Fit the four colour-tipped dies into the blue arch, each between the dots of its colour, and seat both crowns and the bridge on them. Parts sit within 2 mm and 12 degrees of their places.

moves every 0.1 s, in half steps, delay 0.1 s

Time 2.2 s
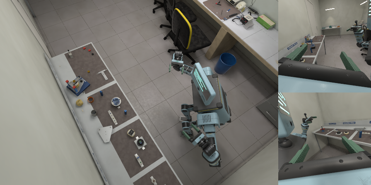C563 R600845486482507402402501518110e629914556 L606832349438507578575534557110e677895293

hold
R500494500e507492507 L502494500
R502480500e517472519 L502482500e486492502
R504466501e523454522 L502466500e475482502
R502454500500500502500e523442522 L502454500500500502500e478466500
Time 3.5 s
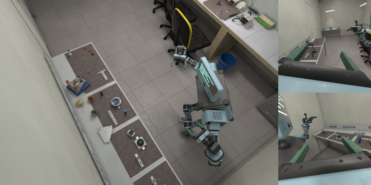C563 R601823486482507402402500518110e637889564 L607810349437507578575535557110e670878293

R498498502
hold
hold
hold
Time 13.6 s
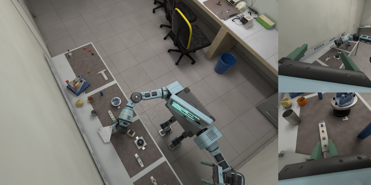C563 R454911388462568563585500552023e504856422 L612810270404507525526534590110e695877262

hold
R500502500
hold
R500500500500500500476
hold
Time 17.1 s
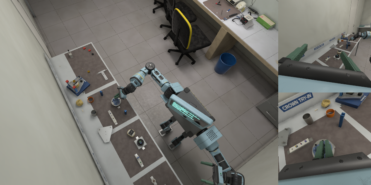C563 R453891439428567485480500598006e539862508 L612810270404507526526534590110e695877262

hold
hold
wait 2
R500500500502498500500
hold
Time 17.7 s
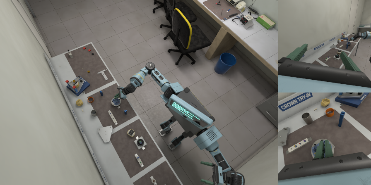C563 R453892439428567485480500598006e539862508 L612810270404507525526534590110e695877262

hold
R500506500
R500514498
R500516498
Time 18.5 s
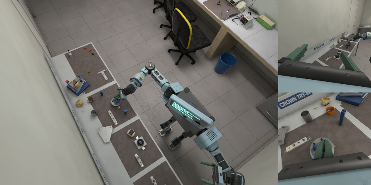C563 R453896439428567485479499598006e539862508 L612810270404507525526534590110e695877262

R500508500
hold
hold
hold
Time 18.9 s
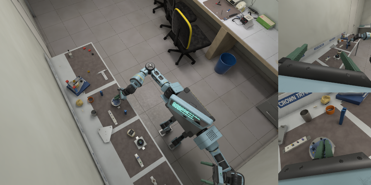C563 R453897439428567485479499598006e539862508 L612810270404507525526534590110e695877262

R500500500500500498518
hold
hold
hold
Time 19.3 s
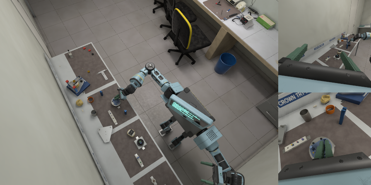C563 R453897439428568485479500598006e539862508 L612810270404507525526534590110e695877262

hold
hold
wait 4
R500486500
R498472498500502502500
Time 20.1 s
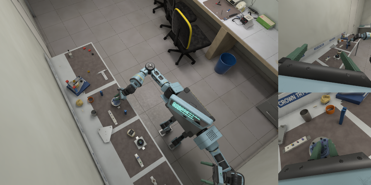C563 R453897439428568485479500598024e539862508 L612810270404507525526534590110e695877262

R497466483498510502500
R497472467500518500500
R496482461500526500500
R494492461500534502500
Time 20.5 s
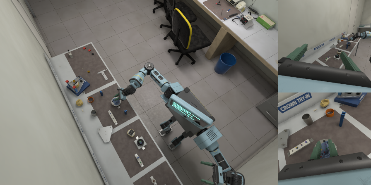C563 R453891435427568490486500599024e535859505 L612810270404507525526534590110e695877262

R495498455500538502500
R495500442500536502500
R494500436500536500500e434456408
R494500436500538500500
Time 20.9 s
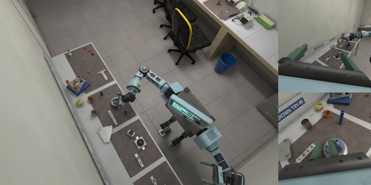C563 R452890425426567510513500599024e521851490 L612810270404507525526534590110e695877262

R495498434500538502500
R495502434500536500500
R496502439500536500500
R497504443500536502500
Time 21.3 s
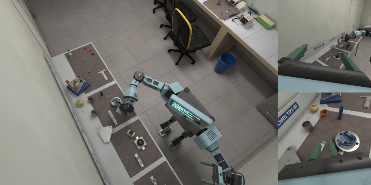C563 R450890410432567531541500591024e509844467 L612810270404507525526534590110e695877262

R498506449500536502500
R497510457500536500500
R498528463502538500500
R499546467502536500500e497514408
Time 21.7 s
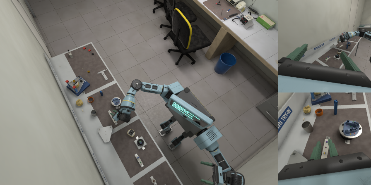C563 R450891399443566548565500576024e504844445 L612810270404507525526534590110e695877262

R499550480500532502500e502508427
R501546494500528502500
R502540502500520500500
R500532502500512500500
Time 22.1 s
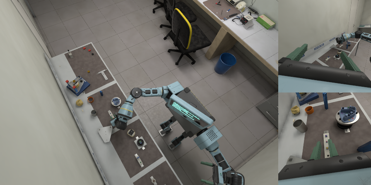C563 R450901394457566562582500557024e504848428 L612810270404507525526534590110e695877262

R500528500
R500528500
R500518502500500500500
hold
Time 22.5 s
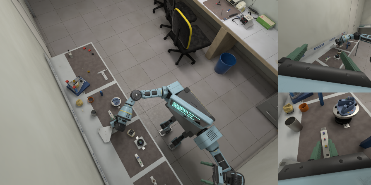C563 R450908395461566564585500552024e504853426 L612810270404507525526534590110e695877262

hold
hold
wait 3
R500506500
R500514500
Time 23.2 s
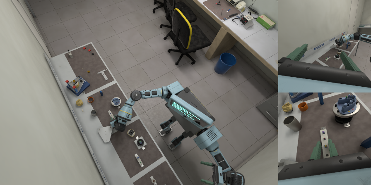C563 R450909395461566564585500552024e504853426 L612810270404507525526534590110e695877262

R500516500
R500512500
hold
R500502500
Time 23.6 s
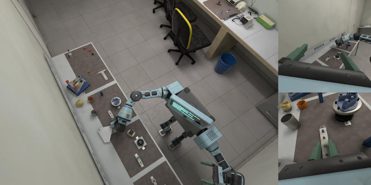C563 R450912395461566564585500552024e504855425 L612810270404507525526534590110e695877262

R500500498500500500483
hold
R500500500
hold
hold
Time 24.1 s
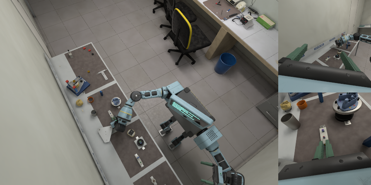C563 R450912395461566564585500552008e504855425 L612810270404507525526534590110e695877262

R500500500500500500497
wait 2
R500488500
R500474500500498500500
R498472500500488500500
R498474500500476500500
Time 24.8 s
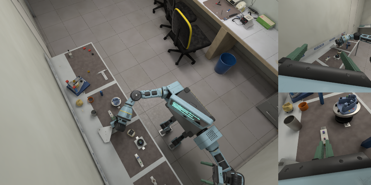C563 R450908394460566564584500554008e504853426 L612810270404507526526534590110e695877262

R498470500500470500500
R498466500500466500500
R498464498500464500500
R498464500500464500500
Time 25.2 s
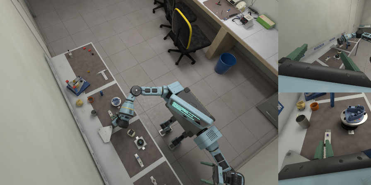C563 R450902394445566552569500572008e504848435 L612810270404507526526534590110e695877262

R499466504500466500500
R501468506500464498500e508476558
R502470512500464498500e512476563
R503474519500464500500
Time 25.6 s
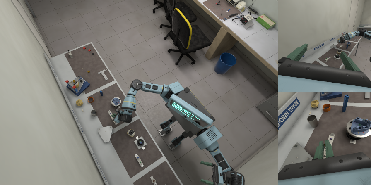C563 R450894395433566535546500589008e505842447 L612810270404507526526534590110e695877262

R503482519500464500500
R503488519500466500500
R503492519500464500500
R505494521500464500500
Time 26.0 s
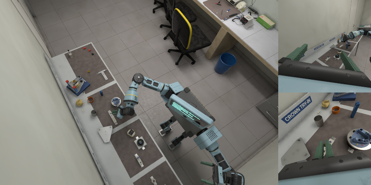C563 R450890399426566515520500598008e508841462 L612810270404507526526534590110e695877262

R506496525500464500500
R505496529500464498500
R507500534500464498500
R509500534500464500500
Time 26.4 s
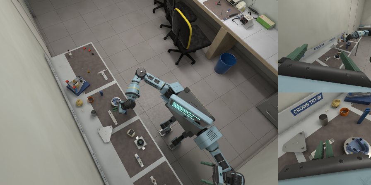C563 R452889405425566494492500600008e514845479 L612810270404507526526534590110e695877262

R509500534500464500500
R509500534500464500500
R509500534500464500500
R509500534500464498500
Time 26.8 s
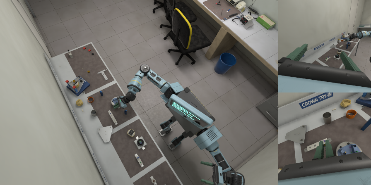C563 R454889413429566474465500594008e524852495 L612810270404507526526534590110e695877262

R508502536500464498500
R508502536500464500500
R509502532500464500500
R508502528500464500500
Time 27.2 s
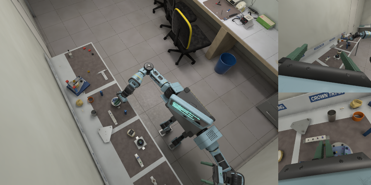C563 R456889420439566455441501581008e535858505 L612810270404507526526534590110e695877262

R505502521502466500500
R505502517502470500500
R505502517500478500500
R505506519500488500500
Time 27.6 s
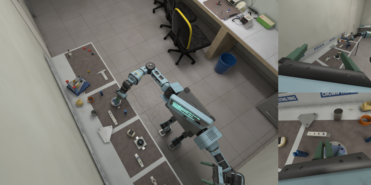C563 R457890425451566442424500565008e539861508 L612810270404507526526534590110e695877262

R504514515500494500500
R503520509
R501514504
hold
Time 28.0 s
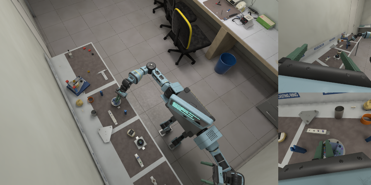C563 R457893428454565440421500561008e542863510 L612810270404507525526534590110e695877262

hold
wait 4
R498508500
R498516500500502500500
R498516500
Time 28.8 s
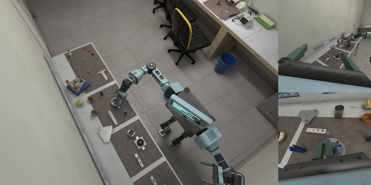C563 R457894428453565440421500562008e542863510 L612810270404507525526534590110e695877262

R500512500
R500510500
R500508500
R500506500
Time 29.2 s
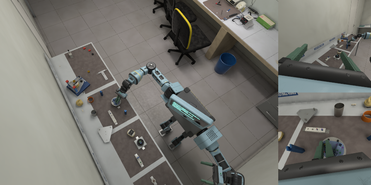C563 R457897428453565441422500562008e542863510 L612810270404507525526534590110e695877262

hold
hold
hold
R500500500500500500516
hold
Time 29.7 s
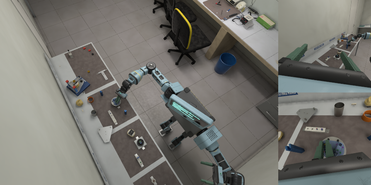C563 R457897428453565441422500562008e542863510 L612810270404507525526534590110e695877262

hold
hold
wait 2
R500486500
R498472498500502500500
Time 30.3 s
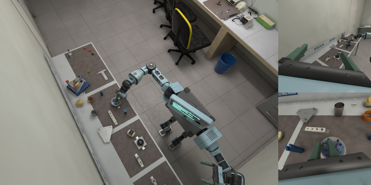C563 R457897428453565441422500562024e542863510 L612810270404507525526534590110e695877262

R498470498500512500500
R497476495500522500500
R491484482500530500500
R487490471500534500500
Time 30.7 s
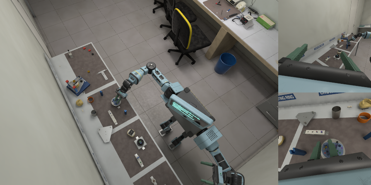C563 R457891427448566445427500569024e541862510 L612810270404507525526534590110e695877262

R487494471500536500500
R489496478500536502500
R491496478500538502500
R489498478500538500500
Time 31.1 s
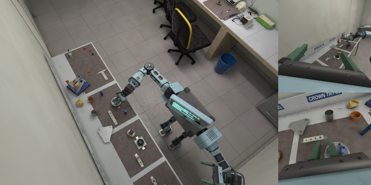C563 R454890422435566461448500585024e535859505 L612810270404507525526534590110e695877262

R488500474500536500500
R488500474498536500500
R489500472498538500500
R489500472500538500500
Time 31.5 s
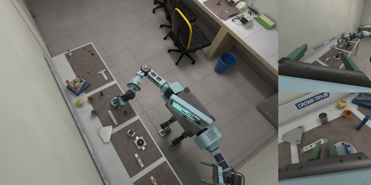C563 R452890416427566480474500596024e525854496 L612810270404507525526534590110e695877262

R489500472500536502500e454470434
R489500472500536502500
R488500474500536500500
R490504476500536498500
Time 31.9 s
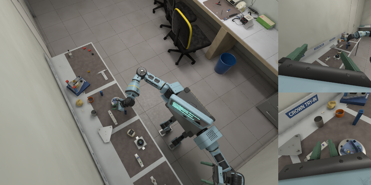C563 R449890410424565502502500600024e515848482 L612810270404507525526534590110e695877262

R491504478500536500500
R493506481500536500500
R493506483500536500500
R495508483500536500500
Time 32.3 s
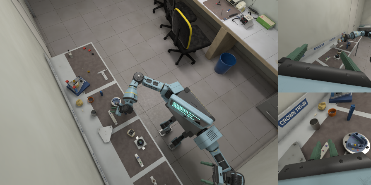C563 R447891405428566522530500595024e508846466 L612810270404507525526534590110e695877262

R495514483500536502500
R495522483500536500500e486506429
R494526487500536500500e489506431
R497528493500536500500
